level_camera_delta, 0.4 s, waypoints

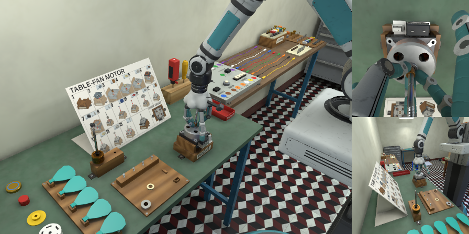R 105 627 874, 0 100 0, -99 0 12, 9, tips 0 -12 146, 90 -29 145, 8 11 146, -8 10 147, -90 -29 145. Base. Camera 761, 2 57 82, 100 -4 0

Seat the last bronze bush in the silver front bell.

R500500499500500500502t500499500i500500500m501501500r499502500l500500500 B500500500
